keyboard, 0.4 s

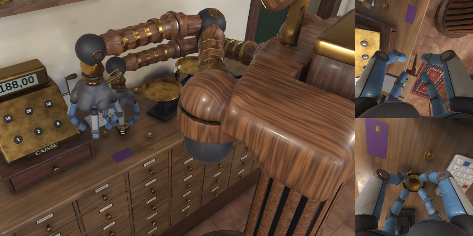R -224 915 1106, 1 100 0, -15 0 99, 45, tips 0 -33 178, 32 0 178, 0 31 178, -33 0 178. L -250 675 799, -10 99 6, 97 9 20, 59, tips 0 40 179, 39 0 179, 0 -39 179, -39 0 178. Base. Camera 973, 1 62 78, 100 -2 0

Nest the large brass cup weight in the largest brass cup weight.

R> r9 w2 z3 thumb 0 1 0 middle 0 1 0 ring 2 0 0 L> x1
